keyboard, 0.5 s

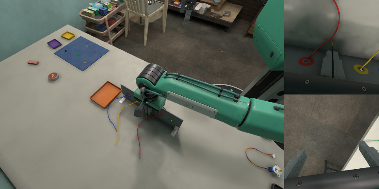R 200 364 716, 0 100 0, -3 0 -100, 110. L 20 542 288, -1 100 1, -82 -1 57, 1. Camera 589, -1 82 57, 100 1 0

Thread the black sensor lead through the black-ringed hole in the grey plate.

L> a46 f5 s52 j1 x1
